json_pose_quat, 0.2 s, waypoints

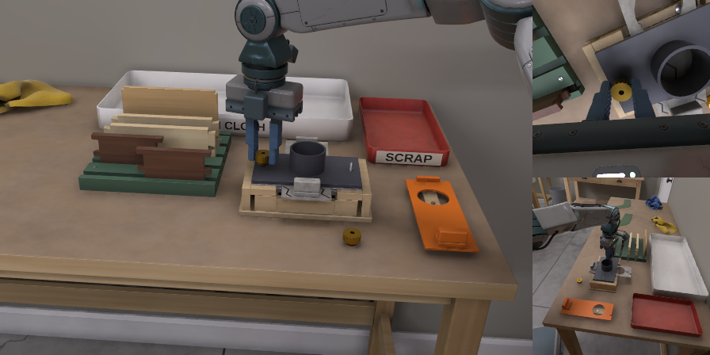R 640 172 79, 1 -1 -100, -61 -79 0, 25. Camera -187 422 496, 84 -26 -47, -28 -96 2
{"arm": {"position": [0.640, 0.172, 0.079], "rotation": [0.004, 0.946, -0.324, 0.006], "gripper": 0.025}}

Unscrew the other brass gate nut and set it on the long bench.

{"arm": {"position": [0.639, 0.177, 0.082], "rotation": [0.002, 0.998, -0.063, 0.006], "gripper": 0.014}}
